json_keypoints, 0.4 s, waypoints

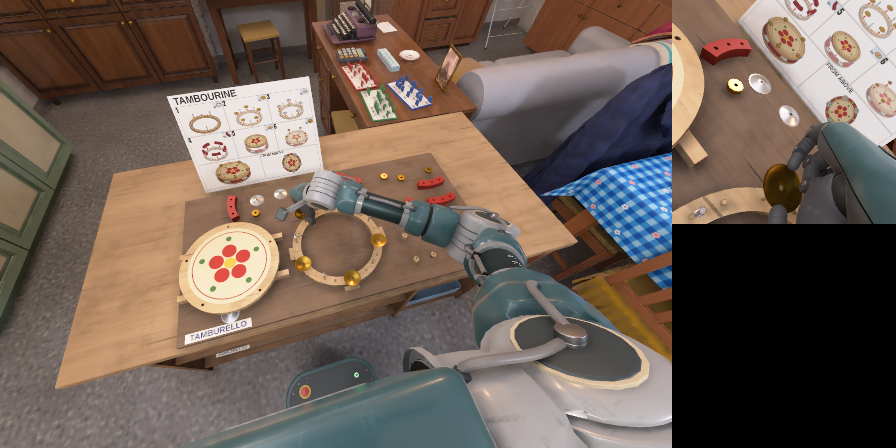R 555 -40 67, -1 0 -100, 94 34 -1, 23, tips 17 21 106, 17 73 107, 7 44 67, -10 41 60, -21 40 54. Base. Camera 122 -20 680, 52 -14 -84, -27 -96 0
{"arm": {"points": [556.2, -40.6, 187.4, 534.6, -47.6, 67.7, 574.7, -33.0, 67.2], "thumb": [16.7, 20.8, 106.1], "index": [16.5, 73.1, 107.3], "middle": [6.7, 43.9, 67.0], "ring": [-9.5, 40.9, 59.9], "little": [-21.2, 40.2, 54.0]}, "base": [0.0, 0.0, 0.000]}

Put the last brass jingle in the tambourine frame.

{"arm": {"points": [553.0, -43.4, 170.7, 539.2, -48.0, 50.7, 565.7, -38.4, 50.6], "thumb": [16.9, 24.4, 105.2], "index": [16.5, 69.3, 106.2], "middle": [6.6, 43.9, 66.9], "ring": [-9.7, 41.0, 60.0], "little": [-20.8, 40.2, 53.8]}, "base": [-0.1, 0.1, 0.000]}
